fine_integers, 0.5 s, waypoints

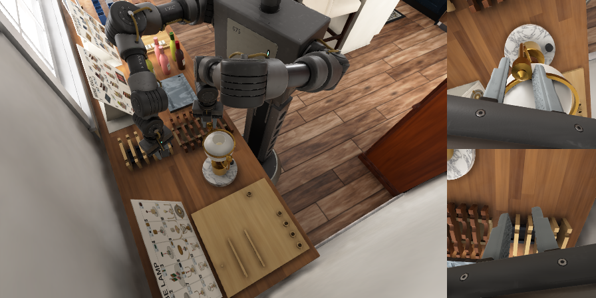R 560 -52 273, 0 0 -100, 100 -3 0, 27. L 348 -3 292, 0 0 -100, -62 79 0, 30. Base. Camera 720 412 1079, -36 -33 -87, -68 74 0
56001,-5150,27268,22499,21889,2,2749,34799,-345,29215,10244,-29663,-40,3018,0,0,0

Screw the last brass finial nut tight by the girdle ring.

56018,-5094,27254,22498,21890,-3,2749,34812,-294,29252,24364,-19746,-9,3018,-50,0,-10
